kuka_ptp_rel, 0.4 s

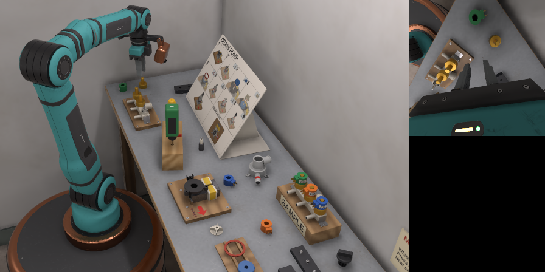R joints -21 -16 119 0 77 83, 456 150 117, 0 -1 -100, 88 47 0, 29. Camera -685 -1194 1112, 60 53 -60, 67 -74 2

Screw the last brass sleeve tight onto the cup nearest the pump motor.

PTP_REL {A1 -2.42, A2 4.84, A3 -1.36, A4 -0.09, A5 -3.35, A6 -23.08}
